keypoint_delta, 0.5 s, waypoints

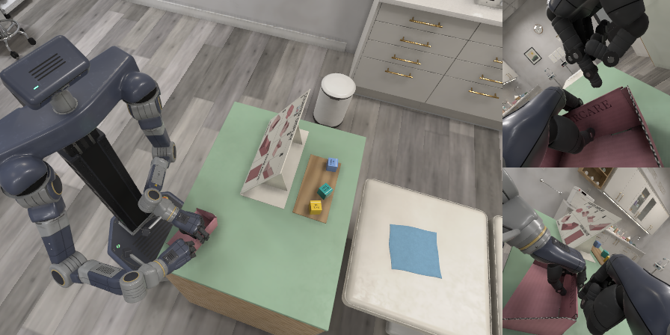R -207 1106 339, 23 90 37, 67 -42 61, 0, tips 21 44 81, 17 47 124, 6 43 74, -10 41 66, -23 39 60. L -170 1174 391, 40 89 -22, -83 46 33, 3, tips 15 -39 123, 22 -55 124, 6 -59 125, -10 -43 56, -22 -42 51. Base. Camera 1209, 1 86 52, 100 -2 0

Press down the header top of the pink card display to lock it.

R499517501t501501500i500501501m500500500r500500500l500500500 L500500499504497500497501503t500488496i499508497m500509497r499500500l501501501 B500500500
